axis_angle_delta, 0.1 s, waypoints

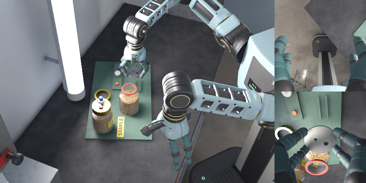R 437 -377 142, 0 0 -100, -82 57 0, 42, tips 19 -29 130, 19 30 131, -19 30 131, -19 -29 131. L 569 84 321, 0 0 -100, 0 -100 0, 112, tips 19 66 131, 19 -66 131, -19 -66 131, -19 66 131. Base. Camera 909 509 1122, -32 -59 -74, -89 46 2

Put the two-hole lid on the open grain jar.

right position: 3.0 3.4 2.3; rotation: 0.01 -0.01 -1.00 41.1; gripper: 2.9; thumb: -0.1 1.1 -0.2; index: 0.0 -1.7 -0.5; middle: 0.0 -1.7 -0.4; ring: 0.0 1.6 -0.4
left position: 0.0 0.0 0.0; rotation: -0.76 -0.61 -0.23 0.1
base: 0.0 -0.1 0.0
